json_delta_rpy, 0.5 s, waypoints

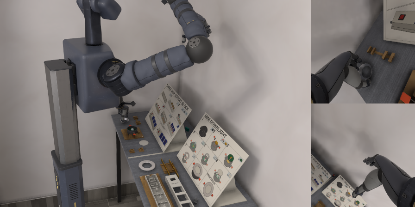R 475 -145 695, 15 1 -99, 99 6 15, 96, tips 15 -12 123, 21 106 124, 4 106 125, -13 107 122, -28 104 102. L 387 414 18, 0 0 -100, -69 -72 0, 35, tips 15 -11 124, 15 -79 125, 6 -44 71, -10 -40 63, -21 -39 57. Base. Camera -387 -1243 1006, 47 77 -43, 86 -51 4

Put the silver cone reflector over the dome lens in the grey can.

{"right": {"position": {"x": 0.0, "y": -0.2, "z": 0.0}, "thumb": {"thumb_x": 0.0, "thumb_y": 0.1, "thumb_z": 0.0}}, "left": {"position": {"x": -0.4, "y": -0.5, "z": 23.2}, "grip": 0.25, "thumb": {"thumb_x": 0.1, "thumb_y": -7.9, "thumb_z": 0.1}, "index": {"index_x": 0.1, "index_y": 8.2, "index_z": -0.3}, "middle": {"middle_x": 0.0, "middle_y": 0.0, "middle_z": -2.2}, "ring": {"ring_x": 0.0, "ring_y": -0.5, "ring_z": -1.6}, "little": {"little_x": 0.0, "little_y": -1.0, "little_z": -1.7}}}
